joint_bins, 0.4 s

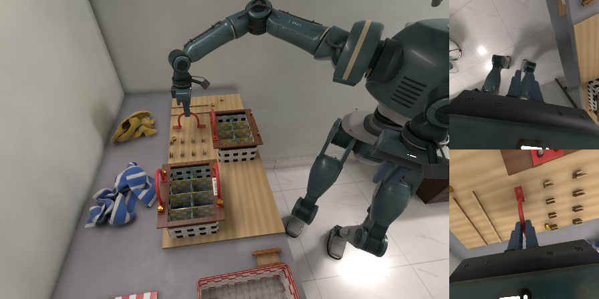R joints 31 104 -60 70 112 -69 -158, 248 -709 101, -1 0 -100, 83 56 -1, 8. L joints 99 7 -88 104 -81 90 -84, 338 -53 204, 0 0 -100, -2 -100 0, 14. Torso joints 361. Base. Camera 786 -228 614, -60 -35 -72, -50 87 0

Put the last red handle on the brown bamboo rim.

127 155 157 143 134 97 149 0 128 128 128 128 128 128 128 32 128 128 128 128
